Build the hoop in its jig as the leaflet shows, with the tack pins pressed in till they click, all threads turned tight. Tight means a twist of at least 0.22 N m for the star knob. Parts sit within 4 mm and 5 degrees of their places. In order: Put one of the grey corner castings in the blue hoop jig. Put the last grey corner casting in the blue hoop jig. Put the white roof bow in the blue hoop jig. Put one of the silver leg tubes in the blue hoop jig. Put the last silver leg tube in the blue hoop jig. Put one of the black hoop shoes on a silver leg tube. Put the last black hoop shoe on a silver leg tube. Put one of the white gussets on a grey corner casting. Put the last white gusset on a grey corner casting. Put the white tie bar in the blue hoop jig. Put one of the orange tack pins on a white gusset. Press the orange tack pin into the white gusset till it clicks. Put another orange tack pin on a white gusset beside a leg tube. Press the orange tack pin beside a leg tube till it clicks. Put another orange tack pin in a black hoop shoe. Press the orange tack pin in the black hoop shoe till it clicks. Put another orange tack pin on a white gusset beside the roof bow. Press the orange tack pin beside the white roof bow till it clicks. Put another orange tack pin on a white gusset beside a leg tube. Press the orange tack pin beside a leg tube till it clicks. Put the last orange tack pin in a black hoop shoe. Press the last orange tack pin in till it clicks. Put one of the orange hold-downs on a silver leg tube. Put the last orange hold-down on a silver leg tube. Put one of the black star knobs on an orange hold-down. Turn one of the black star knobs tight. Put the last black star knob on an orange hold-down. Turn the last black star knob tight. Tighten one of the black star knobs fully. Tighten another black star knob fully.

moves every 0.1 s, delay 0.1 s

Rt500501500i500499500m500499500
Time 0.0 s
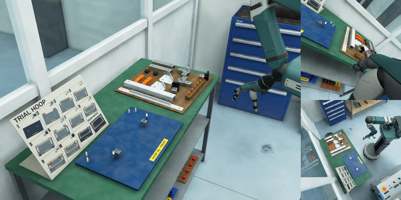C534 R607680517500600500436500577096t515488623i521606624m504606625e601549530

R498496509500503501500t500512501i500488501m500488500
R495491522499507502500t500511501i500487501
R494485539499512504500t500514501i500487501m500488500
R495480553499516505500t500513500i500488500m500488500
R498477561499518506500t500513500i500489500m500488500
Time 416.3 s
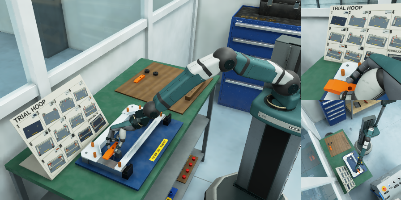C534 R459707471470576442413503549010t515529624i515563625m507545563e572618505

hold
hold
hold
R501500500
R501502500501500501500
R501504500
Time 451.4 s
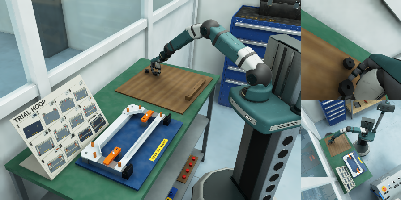C534 R505722674500600500436500577026t515518624i515575625m506543574e573620598

Rt500504500i500495500
Rt500504500i500495500
Ri500495500
Rt500504500i500495500
Rt500502500i500497499
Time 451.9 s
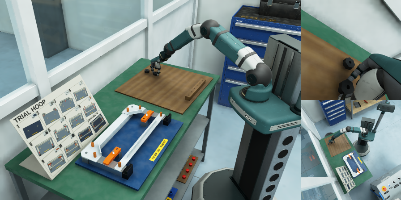C534 R505722674500600500436500577018t516523624i515569626m506543574e573620598

Rt500507499i501492498m500500498
Rt500512497i501488496m500500497
Rt501513497m500500497
Rt501514497i501487497m500500497
Rm500500497
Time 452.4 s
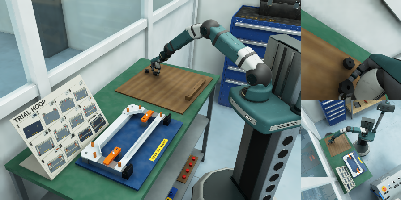C534 R505722674500600500436500577016t515524624i515567625m506543571e573620598

Rm500500497
Rm500500497
hold
R500498500m500500497
R500490500
R500480500m500500497
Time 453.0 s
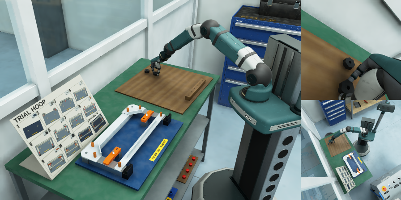C534 R505722674500600500436500577016t515524624i515567625m506543567e573620598

R500468499
R497460494500499500500
R489464476500496500500m500501499
R480474457500493500500
R475486444500491500500
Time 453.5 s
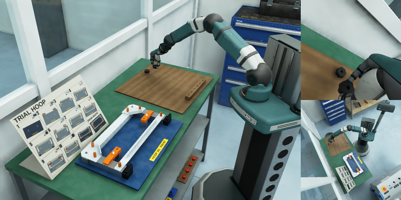C534 R504707670500600500435500576016t515524624i515567625m506544564e575609593

R475495440499490499500
R476500437499490499500
R477500435499490500500
R479500434500489500500
R481500434500489500500
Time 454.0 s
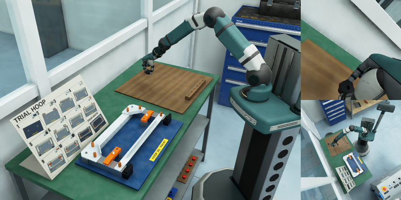C534 R491703636500600500421500562017t515524624i515567625m506544563e572597576

R482500434499489500500
R482500433499489500500
R481500433499488500500
R478500434500488500500
R477500434500487500500
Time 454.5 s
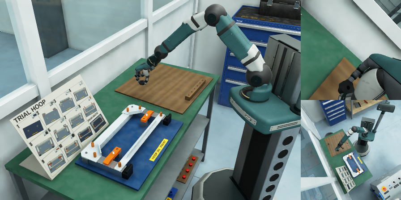C534 R484703606500600500411500546017t515524624i515567625m506544563e570592565

R477500434500487500500
R479499434499488500500
R482499433499488500500
R485500432499488500500
R487500431500487500500
